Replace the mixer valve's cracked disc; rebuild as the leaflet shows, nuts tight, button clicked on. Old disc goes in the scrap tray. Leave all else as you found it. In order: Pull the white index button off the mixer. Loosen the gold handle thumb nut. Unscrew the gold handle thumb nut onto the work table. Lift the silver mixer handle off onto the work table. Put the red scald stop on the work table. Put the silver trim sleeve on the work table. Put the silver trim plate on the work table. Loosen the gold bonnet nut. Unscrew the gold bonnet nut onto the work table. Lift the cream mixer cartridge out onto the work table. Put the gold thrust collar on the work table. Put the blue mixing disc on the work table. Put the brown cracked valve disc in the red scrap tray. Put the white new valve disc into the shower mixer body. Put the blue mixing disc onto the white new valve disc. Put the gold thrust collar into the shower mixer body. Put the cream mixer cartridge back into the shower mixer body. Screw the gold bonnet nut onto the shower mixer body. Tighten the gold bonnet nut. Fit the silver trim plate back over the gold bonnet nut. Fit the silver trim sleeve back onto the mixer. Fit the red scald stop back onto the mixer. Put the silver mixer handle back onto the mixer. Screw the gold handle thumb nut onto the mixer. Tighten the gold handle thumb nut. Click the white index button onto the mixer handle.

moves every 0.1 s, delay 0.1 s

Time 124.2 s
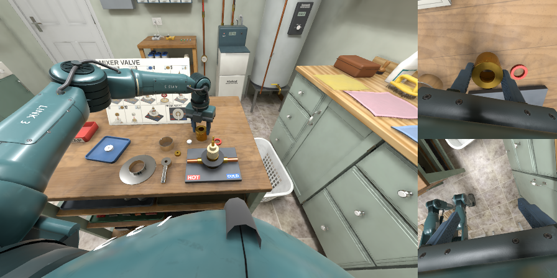C546 R622559280499600500598501482110e633523208 L494610365500600500596500471051e437536321 E510546

L500504499
hold
L500502500500500500500
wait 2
L500501500
L500501500500500500517
hold
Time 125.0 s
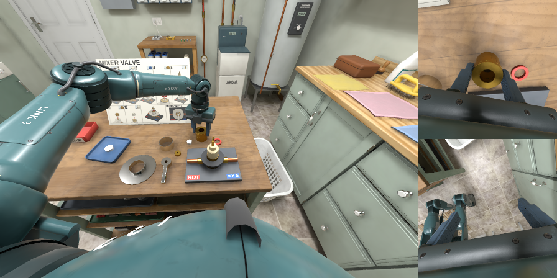C546 R622559280499600500598501482110e633523208 L494611365500600500596500471051e436537321 E510546

hold
hold
hold
hold
L500487500
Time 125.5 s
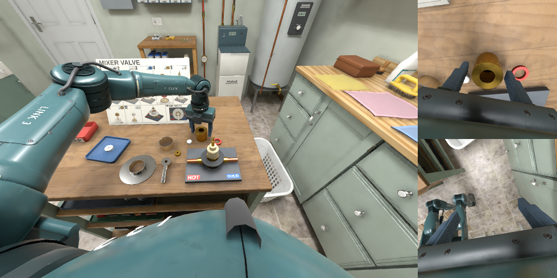C546 R622559280499600500598501482110e633523208 L494611365500600500596500471068e436537321 E510546

L501473499500501500488
L503462492500505500500
L505457483500509500500
L508456474500511500500
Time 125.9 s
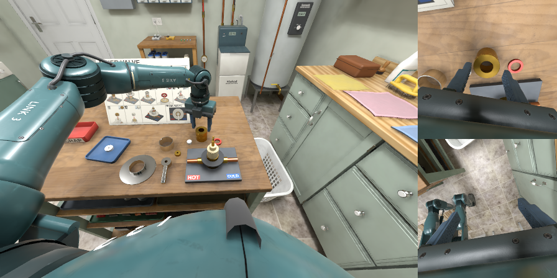C546 R622559280499600500598501482110e633523208 L495601364500600500595500467056e435532320 E510546

L511458467499512500500
L512462462499512500500e494475493
L513467459500512500500
L514475455500512500500
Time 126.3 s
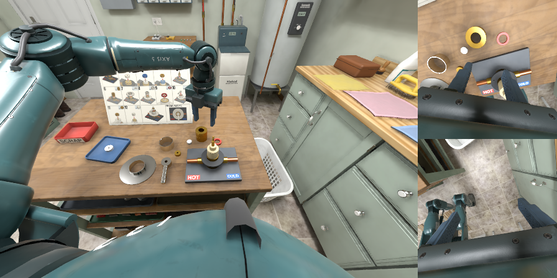C546 R622559280499600500598501482110e633523208 L499583350500600500587500451056e431521318 E510546

L514482454499512500500
L512492462499512500500
L509501473499511500500
L505503486499507500500
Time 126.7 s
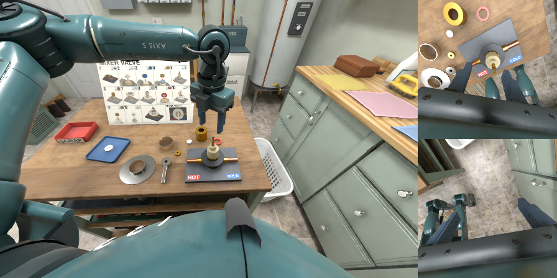C546 R622559280499600500598501482110e633523208 L505575332500600501577500436056e431516316 E510546

hold
L500500499
hold
L500502500
L500512500
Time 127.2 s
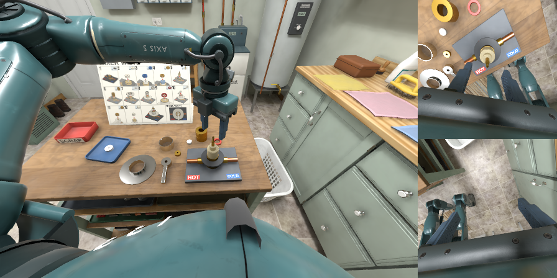C546 R622559280499600500598501482110e633523208 L506575328500600500573500432056e432516316 E510546

L500524500
L500532500
L501534500
L500534500
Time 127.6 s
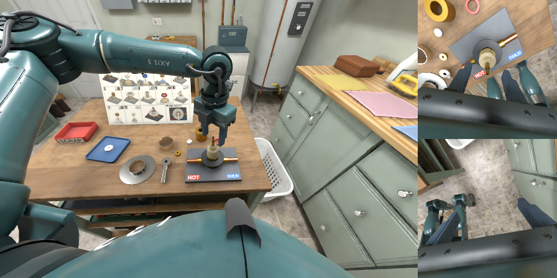C546 R622559280499600500598501482110e633523208 L506584328500600499573499432056e432520317 E510546

L500532500
L500521500e504506502
L500509500e504501501
L500502501501499500500
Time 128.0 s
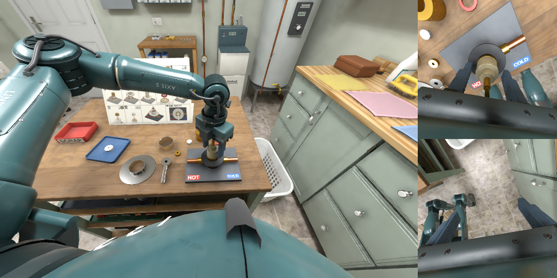C546 R622559280499600500598501482110e633523208 L506597328500600499573499432056e433526319 E510546

hold
L500500500500500500500
L500500500500500500460
L500500500500500500460
